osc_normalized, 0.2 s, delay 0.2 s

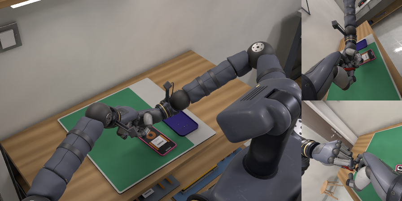R 471 30 927, -43 88 -20, 90 40 -17, 10, tips 17 29 106, 18 65 108, 6 44 74, -10 40 66, -22 39 60. L 483 25 934, 7 -13 -99, -23 96 -14, 0, tips 17 -37 107, 18 -57 108, 6 -44 66, -10 -42 60, -22 -41 54. Base. Camera -147 547 1796, 54 -52 -66, -68 -73 2

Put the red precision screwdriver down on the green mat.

[0.001, 0.000, 0.006, 0.000, 0.000, 0.000, 0.94, 0.000, 0.000, 0.000, 0.000, -0.013, 0.001, 0.000, 0.000, 0.000, 0.000, 0.000, 0.000, 0.000, 0.000, 0.000, 0.000, 0.000, 0.000, 0.000, 0.000, 0.000, 1.00, 0.000, 0.000, 0.000, 0.000, 0.000, 0.000, 0.000, 0.000, 0.000, 0.000, 0.000, 0.000, 0.000, 0.000, 0.000, 0.000, 0.000, 0.000]
